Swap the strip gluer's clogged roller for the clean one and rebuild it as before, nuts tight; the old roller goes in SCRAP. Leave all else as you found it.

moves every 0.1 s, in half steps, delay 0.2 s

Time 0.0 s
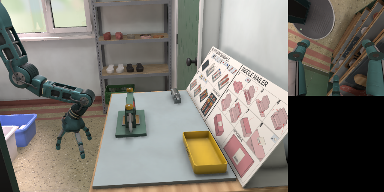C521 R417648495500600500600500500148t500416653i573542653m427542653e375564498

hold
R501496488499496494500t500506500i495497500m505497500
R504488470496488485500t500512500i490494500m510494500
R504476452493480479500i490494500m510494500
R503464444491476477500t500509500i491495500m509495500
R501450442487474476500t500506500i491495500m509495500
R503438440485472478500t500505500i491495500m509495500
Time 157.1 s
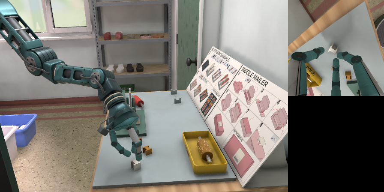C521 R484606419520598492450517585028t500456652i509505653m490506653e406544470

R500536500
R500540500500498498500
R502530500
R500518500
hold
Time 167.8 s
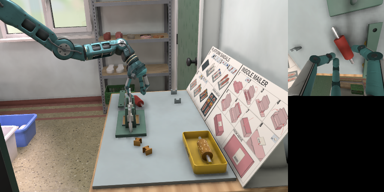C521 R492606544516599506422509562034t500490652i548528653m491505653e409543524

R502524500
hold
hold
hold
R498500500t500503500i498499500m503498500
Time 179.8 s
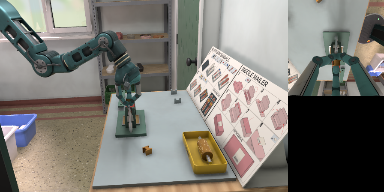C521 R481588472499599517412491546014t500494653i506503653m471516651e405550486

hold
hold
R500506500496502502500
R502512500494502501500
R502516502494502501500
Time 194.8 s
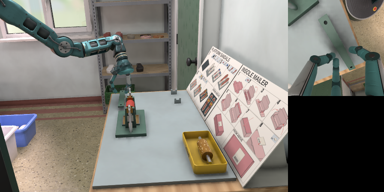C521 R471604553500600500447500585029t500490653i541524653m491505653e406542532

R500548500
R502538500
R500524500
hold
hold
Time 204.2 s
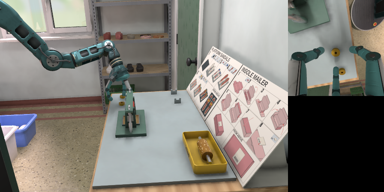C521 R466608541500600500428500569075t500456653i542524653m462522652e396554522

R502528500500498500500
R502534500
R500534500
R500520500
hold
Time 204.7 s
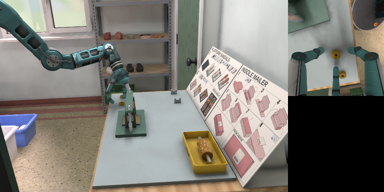C521 R467613541499600500427500569072t500456653i539522653m462522652e396554522

R500500500
hold
Rt500503500i497498500m502499500
Rt500505500i495497500m504498500
Rt500505500
Rt500505500i495497500m504498500
Rt500505500i495497500m504498500
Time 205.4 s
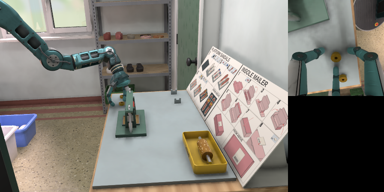C521 R467616541500600500427500569068t500458653i537521653m463522652e396554522

Rt500505500i495497500m504498500
Rt500505500i495497500m504498500
Rt500505500i495497500m504498500
Rt500505500i495497500m504498500
Rt500505500i495497500m504498500
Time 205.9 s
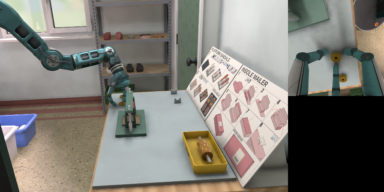C521 R467616541500600500427500569053t500466653i529517653m468518652e396554522

Rt500505500i495497500m504498500
Rt500505500i495497500m504498500
R500496500t500505500i495497500m504498500
R500476498t500505500i495497500m504498500
R504452497t500505500i495497500m504498500
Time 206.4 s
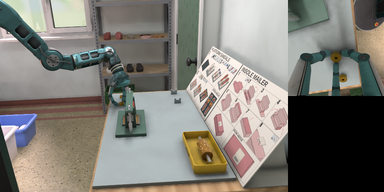C521 R467616541500600500427500569039t500473653i522513653m474515652e396554522

R513426490t500505500i495497500m504498500
R523410479500498500500t500505500i495497500m504498500
R534408466498496500500t500505500i495497500m504498500
R542416453498496500500t500505500i495497500m504498500
R550424440500494500500t500505500i495497500m504498500
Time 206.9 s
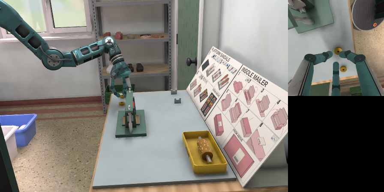C521 R469601539500600500427500568024t500481653i515509653m479512652e398553521

R551436430500494502500t500505500i495497499m504498500
R548446421500494502500t500505500i494497499m504498500
R543454414500494500500t500505500i495497500m504497500
R536460406500492498500t500505500i496497500m504497500
R528468401500492498500t500505500m504497500
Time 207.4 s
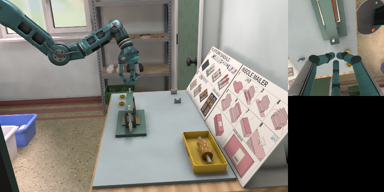C521 R481583523499600500424500565009t500489653i508505652m484509653e408546516

R518474397500492500500t500505499m505497500
R511480397498492500500t500504499m505497500
R501488395498492500500m505497500
R491494394500494500500m505497500
R480504395500494500500t500504498i496498498m503498499
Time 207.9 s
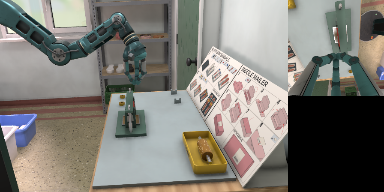C521 R488575497500600500419500559001t500492654i507504654m490506653e413544503

R474512400500492500500t500507497i492496496m505497497
R471524420500494500500m505497496
R476532445500496500500
R485532472
R495524491t500506497i493496496
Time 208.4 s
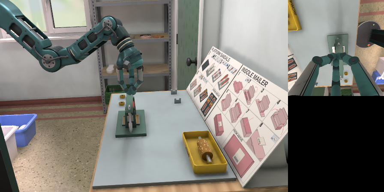C521 R483576471500600500416500554000t500493654i506504654m492504653e409547490

Ri494496496
Rt500505497
hold
R500500500
hold
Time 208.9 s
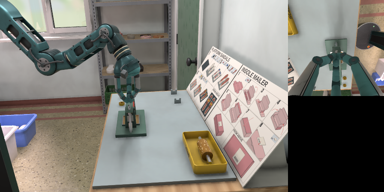C521 R481581467500600500415500553000t500493654i506504653m492504653e407549489

Rt500505497
Ri495497496
Ri495497497
Rt500504498
R500498500
R501484508t500497499i501501499m499500499
R502468520t500484500i513508500m488507500
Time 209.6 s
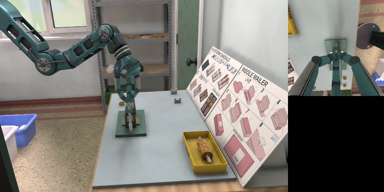C521 R481581467500600500415500553000t500493653i507504653m493504652e407549489

R504464551500498500500t500475499i522513500m481511500
R504472583500496500500t500477500i521512500m481511501
R501488605
R497500610500498500500t500495500
R491508610500496500500t500499500i502501500
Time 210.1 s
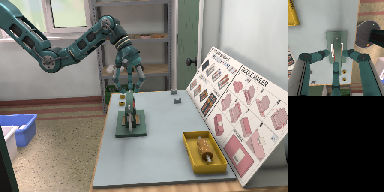C521 R482575480500600500414500552043t500468652i526515653m476514653e409548493

R487514607
R481520605500496500500t500501500
R478526602
R474532600i499500500
R470538599502496500500t500501500
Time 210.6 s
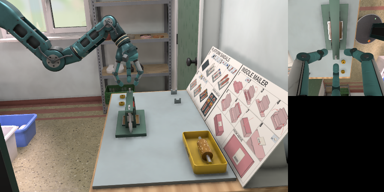C521 R479578508500600499413501549050t500466652i529517653m472516653e406550506

R467548593
R465556586500496500500
R467568575
R470578563500498500500
R479578544
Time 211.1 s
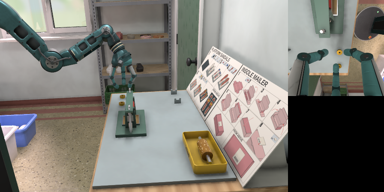C521 R470590532500600499412501547048t500467652i529516652m472516653e398554516

R487570525
R495552509
R498534502
R500514498
R500504498
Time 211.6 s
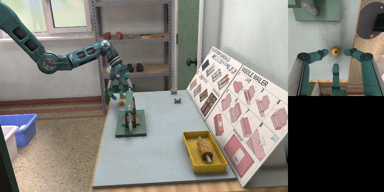C521 R466607541500600499412500547048t500467652i528516652m472516653e392556519

hold
hold
R500514500
R502528500502500500500
R500534500
R500530500
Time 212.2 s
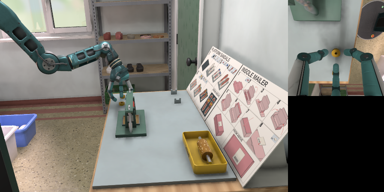C521 R466610541500600499412500547048t500467652i528516652m472516653e392556519

R500520500
hold
hold
hold
Rt500505500i496497500m505497500
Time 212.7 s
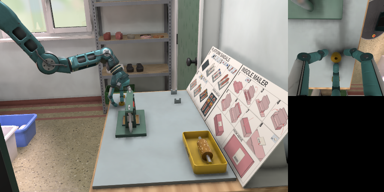C521 R467616541500600500412500547048t500467652i528516652m472516653e392556519

hold
Rt500505500i496497500m505497500
Rt500505500i496497500m505497499
Rt500505500i496497500m505497499
Rt500505500i496497500m505497500
Rt500505500i496497500m504498500
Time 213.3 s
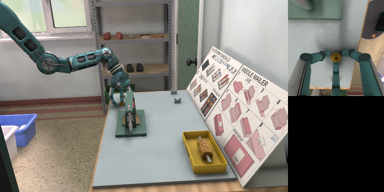C521 R467616541500600500412500547037t500473652i524514652m477513653e392556519

Rt500505500i496497500m504498500
Rt500505500i496497500m505497500
Rt500501499i498499499m502499499
Rt500504498i494497497m506497497
R500496500t500507496i490494494m510494494
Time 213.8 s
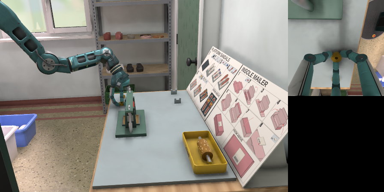C521 R467616541500600500412500547026t500480653i519511653m482510653e392556519

R500476498t500509496i489493494m512493494
R504452497m511494495
R513426490
R522408481
R534406466
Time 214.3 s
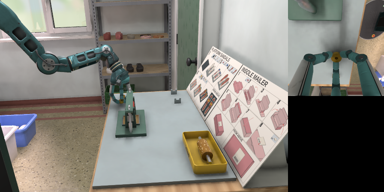C521 R467611540500600500412500547023t500480652i518510652m483510652e392556518

R542416453500502502500
R550426440
R551436430500502500500
R548444421500502500500
R541452414498504500500
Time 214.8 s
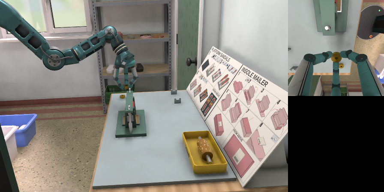C521 R476589530500600500412500547023t500480652i518510652m483510652e402551517

R535462408
R528468401500504500500
R520474398
R511480395500502500500
R501488393498502498500
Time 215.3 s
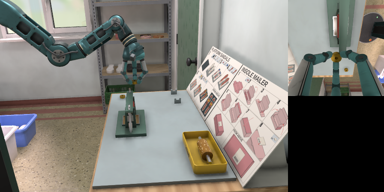C521 R486577507500600500413500550023t500480652i518510652m483510652e411545507

R491494394498504498500
R478504397500504500500
R474512402
R473524420500502500500
R476532445498502500500
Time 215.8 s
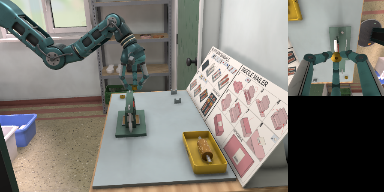C521 R486574480500600500415500552023t500480652i518510652m483510652e411546494

R487530472
R495522491
R500512500
R500504502
hold
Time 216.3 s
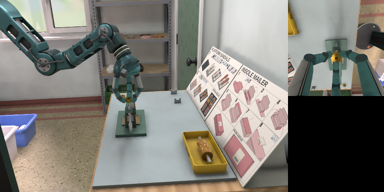C521 R481581467500600500415500553023t500480652i518510652m483510652e407549489

hold
R500506500502496500500
R500512502502494502500
R498514502
R500510502500498500500
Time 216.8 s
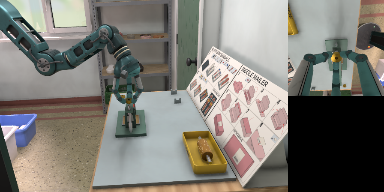C521 R481582467500600500415500552023t500480652i518510652m483510652e406549489

R500506500
hold
hold
hold
R500504500
